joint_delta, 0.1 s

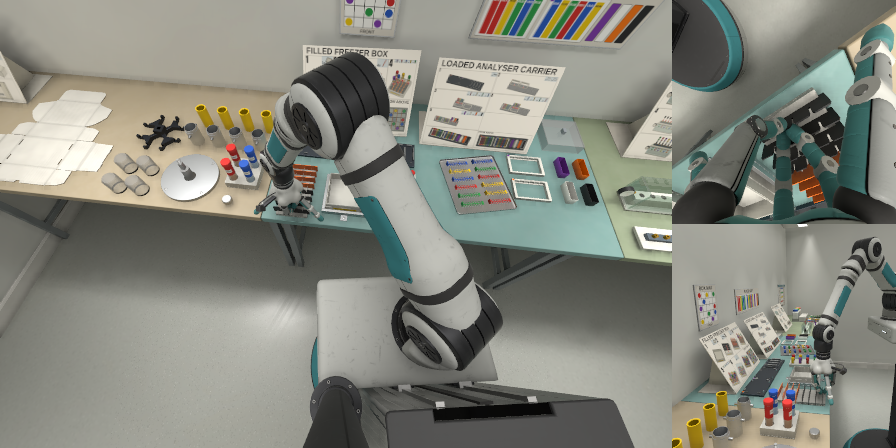R joints -36 46 102 0 32 46, 486 315 42, 0 0 -100, 99 -17 0, 2, tips 0 -8 146, 108 -35 133, 6 7 147, -6 7 147, -108 -35 133. Torso joints 779. Base. Camera 6 186 855, 45 -2 -89, -5 -100 0

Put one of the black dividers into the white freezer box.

R508464521508509485498t500502499i498501501m496498498r504497498l502501501 B500500500
